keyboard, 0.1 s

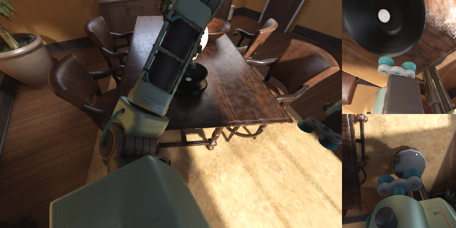R 333 276 162, 0 100 0, 48 0 -88, 40. L 103 402 659, 0 100 0, 48 0 -88, 40. Camera 1512, 0 78 63, 100 0 0

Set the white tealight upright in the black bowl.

L> a4 r7 s11
